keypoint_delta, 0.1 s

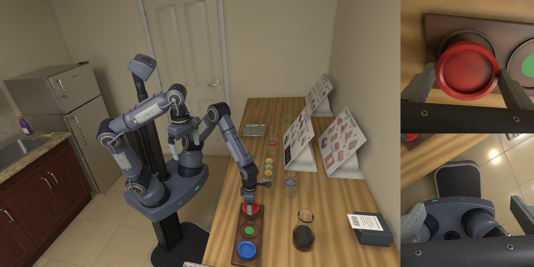R -119 486 775, 0 100 0, -65 0 -76, 110. L 135 924 865, 0 100 0, -27 0 -96, 79. Base. Camera 991, -6 48 88, 99 13 0

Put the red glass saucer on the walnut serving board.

R500500500500500500500500500 L501504500501499504498499494
